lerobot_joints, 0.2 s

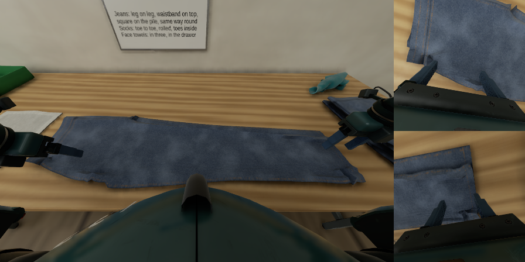R joints 36 96 -34 114 96 -86 20, 350 -444 879, 5 3 -100, 0 -100 -3, 66. L joints 54 114 -57 139 88 -60 32, 312 395 891, 37 -1 -93, -1 -100 0, 100. Torso joints 286. Base. Head 0 48. Camera 108 0 1212, 67 0 -74, 0 -100 0
{"right_j1.pos": 35.8, "right_j2.pos": 95.8, "right_j3.pos": -34.3, "right_j4.pos": 114.0, "right_j5.pos": 95.8, "right_j6.pos": -86.2, "right_j7.pos": 20.4, "right_grip.pos": 60, "left_j1.pos": 54.0, "left_j2.pos": 114.5, "left_j3.pos": -56.6, "left_j4.pos": 139.3, "left_j5.pos": 87.8, "left_j6.pos": -60.0, "left_j7.pos": 31.9, "left_grip.pos": 91, "t1.pos": 285.7, "forward.pos": 0.0, "left.pos": 0.0, "turn_left.pos": 0.0, "pan.pos": 0.0, "tilt.pos": 47.9}

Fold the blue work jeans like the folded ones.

{"right_j1.pos": 34.1, "right_j2.pos": 94.2, "right_j3.pos": -35.3, "right_j4.pos": 107.9, "right_j5.pos": 95.2, "right_j6.pos": -86.9, "right_j7.pos": 15.3, "right_grip.pos": 60, "left_j1.pos": 54.0, "left_j2.pos": 114.5, "left_j3.pos": -56.7, "left_j4.pos": 139.3, "left_j5.pos": 87.9, "left_j6.pos": -60.0, "left_j7.pos": 31.8, "left_grip.pos": 91, "t1.pos": 285.7, "forward.pos": 0.0, "left.pos": 0.0, "turn_left.pos": 0.0, "pan.pos": -0.1, "tilt.pos": 48.0}
